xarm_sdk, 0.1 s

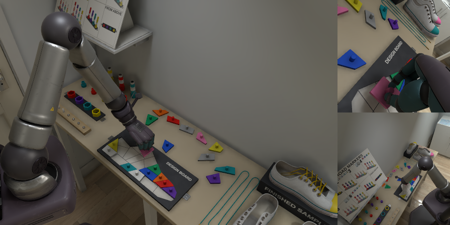R 442 115 71, 0 0 -100, 53 -85 1, 1, tips 15 34 124, 16 57 126, 6 45 64, -10 42 58, -22 41 52. Camera 208 -582 955, 31 65 -69, 90 -43 1
arm.set_servo_cartesian([441.9, 114.6, 70.7, 179.7, -0.1, 32.1])
arm.set_gripper_position(11)
arm.move_thumb(14.9, 34.5, 124.5)
arm.move_index(15.9, 56.8, 125.6)
arm.move_middle(6.3, 44.7, 64.3)
arm.move_ring(-10.3, 41.8, 57.6)
arm.move_little(-21.5, 41.0, 52.2)

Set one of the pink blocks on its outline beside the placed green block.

arm.set_servo_cartesian([441.6, 89.5, 61.5, 180.2, 0.1, 14.9])
arm.set_gripper_position(0)
arm.move_thumb(16.1, 42.5, 122.4)
arm.move_index(17.2, 49.4, 123.7)
arm.move_middle(6.3, 44.6, 64.0)
arm.move_ring(-10.0, 41.6, 57.7)
arm.move_little(-21.0, 40.6, 52.4)
